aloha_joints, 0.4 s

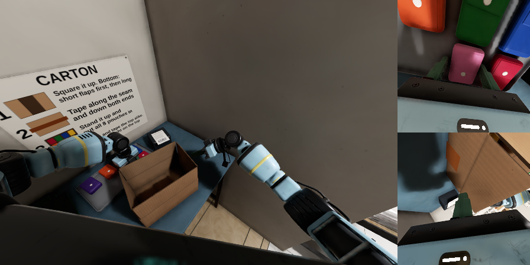R joints 56 7 -51 66 86 -63 -30, 500 94 144, -4 83 -55, -87 24 43, 0. L joints 69 57 -88 78 78 -66 -88, 456 434 22, 1 1 -100, 93 -36 0, 71. Torso joints 517. Base. Head 9 41. Camera 95 12 649, 74 11 -66, 15 -99 0
[1.212, 0.991, -1.539, 1.358, 1.364, -1.144, -1.528, 0.65, 0.970, 0.120, -0.890, 1.158, 1.505, -1.093, -0.524, 0.00, 0.517, 0.000, 0.000, 0.000, 0.149, 0.721]

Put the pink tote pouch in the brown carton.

[1.211, 0.990, -1.538, 1.356, 1.364, -1.144, -1.529, 0.26, 0.970, 0.119, -0.889, 1.157, 1.505, -1.093, -0.524, 0.00, 0.517, 0.000, 0.000, 0.000, 0.152, 0.723]
